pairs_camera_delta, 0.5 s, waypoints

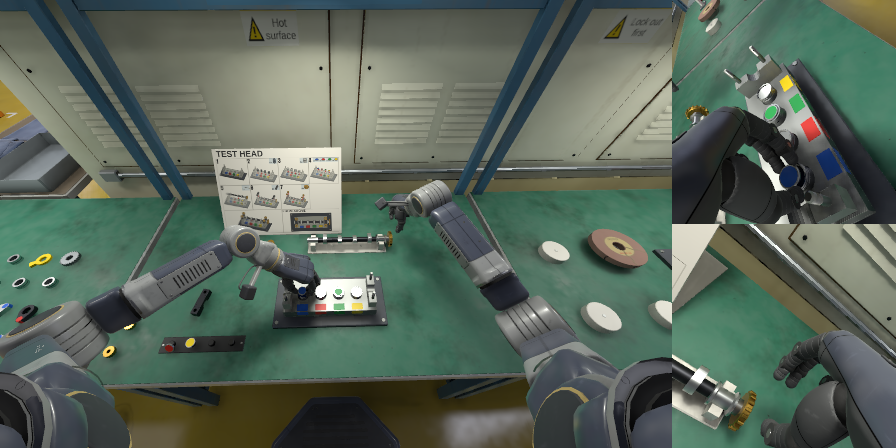R 190 -5 781, 0 66 75, -4 -75 66, 40, tips 15 19 124, 24 74 126, 6 74 125, -10 40 66, -21 39 60. L -92 181 679, 0 66 75, -100 2 -2, 20, tips 15 -28 125, 24 -63 126, 6 -63 125, -10 -40 61, -21 -39 55. Base. Camera 711, 0 -66 -75

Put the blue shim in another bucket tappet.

R: position x=+0 y=+0 z=+0 thumb thumb_x=+0 thumb_y=-1 thumb_z=+1 index index_x=+0 index_y=+0 index_z=+0 middle middle_x=+0 middle_y=+0 middle_z=+0 ring ring_x=+0 ring_y=+0 ring_z=+0 little little_x=+0 little_y=+0 little_z=+0 | L: position x=-8 y=-21 z=-28 rotation rx=+0.0 ry=+1.2 rz=+1.4 grip=+17 thumb thumb_x=+0 thumb_y=+9 thumb_z=+0 index index_x=+0 index_y=-10 index_z=+0 middle middle_x=+0 middle_y=-10 middle_z=+0 ring ring_x=+0 ring_y=+0 ring_z=+3 little little_x=+1 little_y=+0 little_z=+3 | base forward=+0 left=+0 turn_left=+0.0
